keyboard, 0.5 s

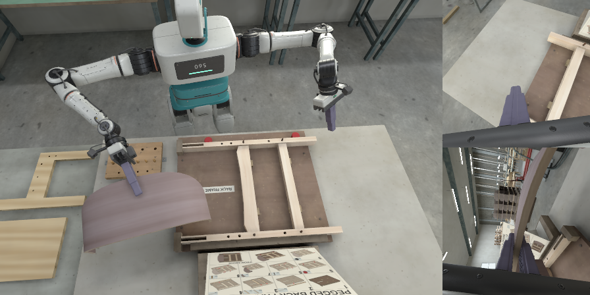R -278 795 263, 49 18 -85, -5 98 18, 11. L 451 852 557, 32 87 -39, -77 -1 -64, 0. Base. Camera 1911, 0 88 48, 100 0 0

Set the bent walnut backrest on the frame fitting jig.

R> d48 f1 w39 k1 q22 x11
